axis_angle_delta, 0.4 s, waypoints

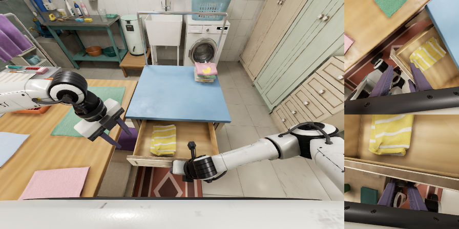R 277 -17 709, 16 33 -93, -4 -94 -34, 33. L 351 198 912, 0 -14 -99, 84 -54 7, 50. Base. Head 0 52. Camera 144 0 1339, 61 0 -79, 0 -100 0

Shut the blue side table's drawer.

right position: 16.0 -0.9 0.0; rotation: -0.05 -0.94 -0.34 14.0; gripper: 0.0
left position: 0.1 0.0 0.0
